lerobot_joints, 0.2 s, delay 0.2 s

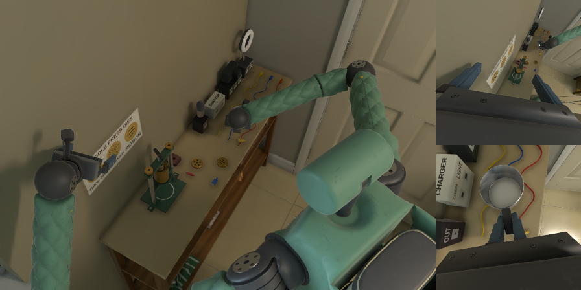R joints 80 51 -102 117 -135 91 121, 721 -293 65, 36 -41 -84, -75 -66 0, 17. L joints 41 62 6 126 -82 90 -5, 601 390 561, 55 -58 -60, -78 -62 -11, 110. Torso joints 684. Camera -99 565 1467, 45 -41 -80, -64 -77 3
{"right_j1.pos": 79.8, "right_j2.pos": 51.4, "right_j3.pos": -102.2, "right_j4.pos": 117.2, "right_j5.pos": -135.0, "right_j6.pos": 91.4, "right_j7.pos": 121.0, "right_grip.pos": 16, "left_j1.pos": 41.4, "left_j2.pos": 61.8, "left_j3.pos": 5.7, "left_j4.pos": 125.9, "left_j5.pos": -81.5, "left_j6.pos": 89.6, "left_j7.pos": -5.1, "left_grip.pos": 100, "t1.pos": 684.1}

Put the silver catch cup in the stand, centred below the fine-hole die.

{"right_j1.pos": 81.0, "right_j2.pos": 46.8, "right_j3.pos": -104.6, "right_j4.pos": 124.5, "right_j5.pos": -138.4, "right_j6.pos": 90.4, "right_j7.pos": 116.4, "right_grip.pos": 7, "left_j1.pos": 41.6, "left_j2.pos": 61.7, "left_j3.pos": 5.5, "left_j4.pos": 125.9, "left_j5.pos": -81.5, "left_j6.pos": 89.6, "left_j7.pos": -5.0, "left_grip.pos": 100, "t1.pos": 683.6}
